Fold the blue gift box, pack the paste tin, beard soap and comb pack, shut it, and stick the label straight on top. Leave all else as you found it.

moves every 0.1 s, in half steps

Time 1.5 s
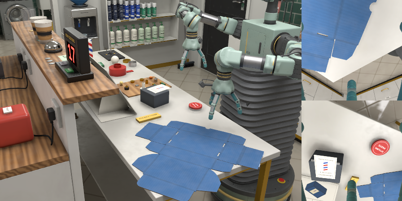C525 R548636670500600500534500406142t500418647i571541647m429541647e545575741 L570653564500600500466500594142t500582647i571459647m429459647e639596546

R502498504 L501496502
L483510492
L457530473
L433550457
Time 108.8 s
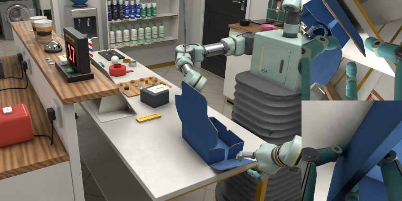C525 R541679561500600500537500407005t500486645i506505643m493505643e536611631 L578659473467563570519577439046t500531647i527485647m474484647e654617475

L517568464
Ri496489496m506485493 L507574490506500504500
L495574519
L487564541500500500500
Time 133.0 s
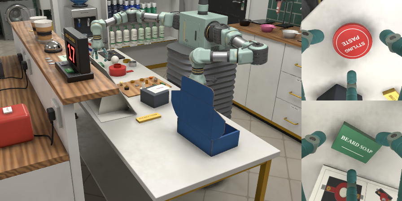C525 R398673809500600500542500409081t500449646i541524647m459524646e460599840 L553673633500600500538500407091t500554646i546473646m454473647e622606621

R502536499 L501538502
R502532499i502501500 L501534502
R503530501t500504500i496497500m504498500 L503530501t500495501i496502501m503502500
R503520501t500512500i490494500m510494500 L503520501t500487501i489506501m510506500
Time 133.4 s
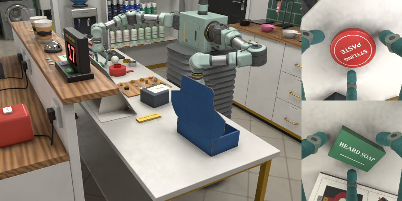C525 R398679809500600500542500409078t500453646i540523647m460524646e459602839 L553679633500600500538500407086t500551647i545474647m455474647e621608620

Rt500512500i490494500m510494500 L503510501i489506500m510506500
Rt500512500i490494500m510494500 Lt500488500i490506500m510506500
Rt500502500i497498500m503498500 Lt500497499i497502499m503502499
Rt500504499i494496498m506496498 Lt500495498i494504498m507504498
Rt500507497i489494496m511494496 Lt500491498i489507497m512507497
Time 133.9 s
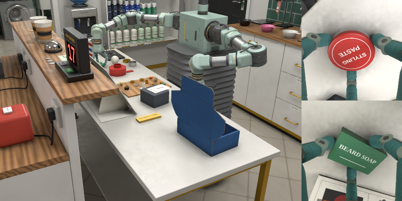C525 R398680809500600500542500409058t500463646i532518646m468518646e459602839 L553680633500600500538500407067t500541646i536479646m463479646e621608620

Rt500509497i487494496m512494496 Lt500490498i488507497m513508497
Rt500508498
hold
hold
Rm512495497 Lm512507497
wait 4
R503494501 L503494501
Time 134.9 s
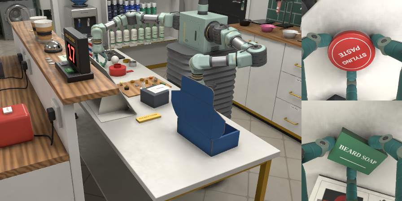C525 R398680809500600500542500409056t500464646i532518646m468518646e459603839 L553680633500600500538500407066t500541646i536480646m464479646e621608620

R503474501 L503474501
R503450501 L501450502
R503430501 L500432500
R503420501 L501422502i488505497m511508497
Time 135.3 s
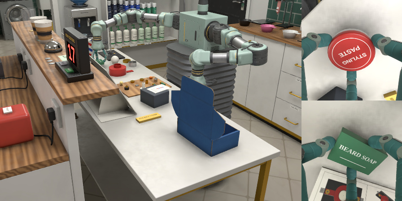C525 R398673809500600500542500409056t500464646i532518646m468518646e460600840 L553673633500600500538500407066t500541646i536480646m464479646e622607621

R507410497 L498410505
R519404487499496498500 L488404518500502500500
R553416461500484500500 L464416553500512500500
R589438434500470500500e518458527 L436436592500522500500e392478478
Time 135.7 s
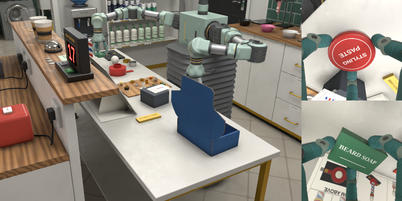C525 R402659805500600499546500411056t500464646i532518646m468518646e461593842 L550659637500600500535500406066t500541646i535479646m463480646e620604620

R616458412500458500500 L417454620500530500500
R627470402500454500500 L408464633500534500500
R633474400499452498500 L405470636500534500500
R635476399499452498500 L404472639500534500500
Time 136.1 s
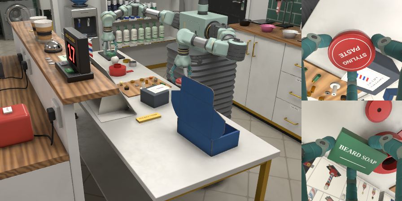C525 R422654790500600500567500426056t500464646i532518646m468518646e464588846 L534653658500600500517500401066t500541646i535479646m463480646e595601617

R637474398499450498500 L404472639500534500500
R636474396500450500500 L409472632500534500500
R636474396500450500500 L435480596
R629476401499454498500e477474438 L465488555i490507498m513507497
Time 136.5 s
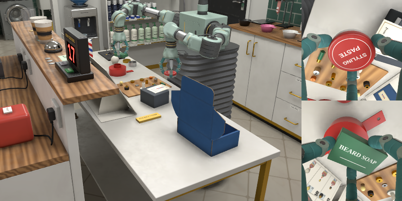C525 R443651773499600500585501447056t500464646i531518646m468518646e463585842 L520650677501600499501499400066t500541646i535479646m463479646e566598623

R596482429499466498500 L489494520503506501500
R557488460
hold
hold
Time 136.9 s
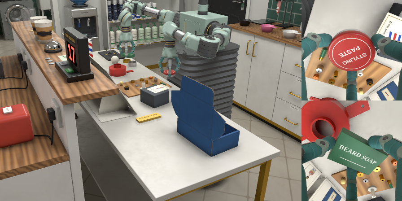C525 R452649766500600500590500457056t500465646i532518646m468518646e461582836 L520650678500600500499500400066t500541646i536480646m464479646e563598624

Ri487496497m512496497
hold
hold
Li488505498m512507498
R504496498 L505498498
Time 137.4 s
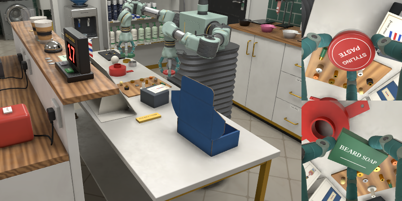C525 R452649766500600499590500457056t500465646i531518646m468518646e461582836 L520650678500600500499500400066t500541646i535479646m464479646e563599624

hold
hold
hold
hold
B500502500
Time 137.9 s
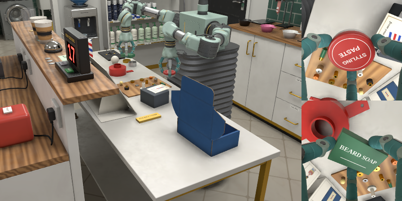C525 R453649766500600499590500457056t500465646i531518646m468518646e461582836 L520650678500600500499500400066t500541646i535479646m464479646e563599624

B500506500
B500513500
B500520500
B500527499
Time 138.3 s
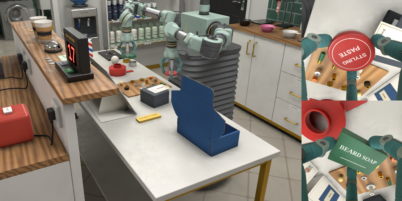C525 R455650761500600499590499457056t500465646i531518646m468518646e463582831 L523650673500600500499500400066t500540646i535479646m463479646e566599619

B500534499
B501540499
B501545499
Ri487495496m513496496 B500550499
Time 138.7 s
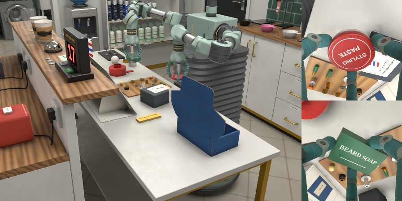C525 R464649745500600499590500456056t500465646i531518646m468518646e471582817 L531650657500600500499500400066t500541646i535479646m463479646e574599604

B500555499
B500560499
B501564499
B501567499
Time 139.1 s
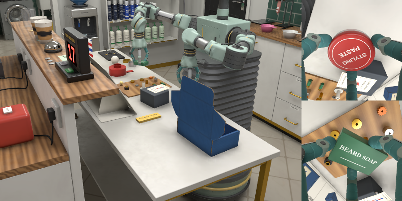C525 R477649722500600499590500456056t500465646i531518646m469519646e484582795 L544650634500600500498500400066t500540646i535479646m463479646e586599582

B501569499
Li489507498m512508497 B500570499
B500571499
B500572499
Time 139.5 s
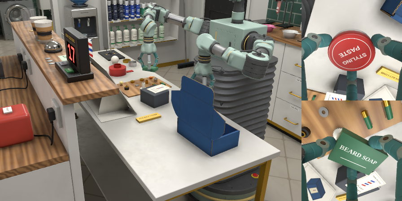C525 R492649696500600499590500456056t500465646i531518646m469519646e499582769 L559650607500600500498500400066t500541646i535479647m463479646e600599556

B501573499
B501572499
B501570499
B500567499
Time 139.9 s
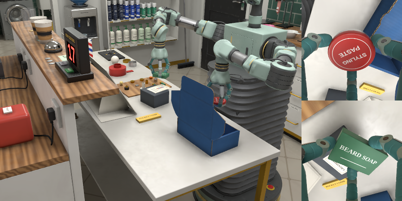C525 R507649668500600500590500456056t500465646i531518646m469519646e514582742 L573650580500600500498500400066t500541646i535479647m463479646e614599528

B500564498
B501561498
B501557499
B500552500
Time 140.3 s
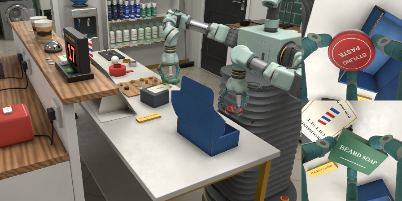C525 R519649646500600500589500455056t500465646i531518646m469519646e527582719 L585650557500600500497500400066t500541646i535479647m463479646e626599504

B500547499
B501542499
R500498504 B500536499
L500496504 B500529500
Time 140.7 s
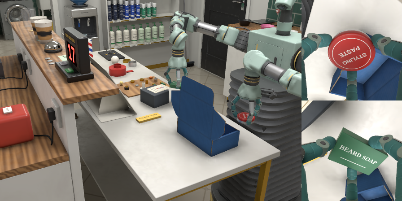C525 R528649631500600500589500455056t500465646i531518646m469519646e536582703 L593650542500600501497501400066t500541646i535479647m463479646e635599488

B500523500
B500516500
B500509499
hold
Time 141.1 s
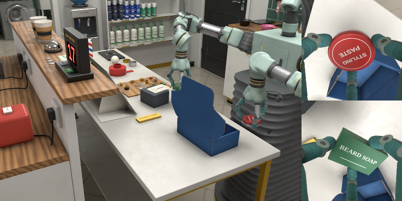C525 R531649626500600500589500455056t500465646i531518646m469519646e540582696 L596650536500600500497500400066t500541646i535479647m463479646e638599482

hold
hold
hold
Rt500505499i486495496
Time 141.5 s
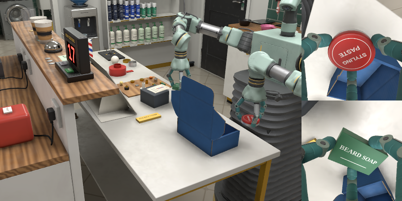C525 R530649627500600499589500455056t500465646i531518646m469519646e540582696 L596650537500600500497500400066t500541646i535479647m463479646e638599482

hold
hold
hold
L463500525500486500500
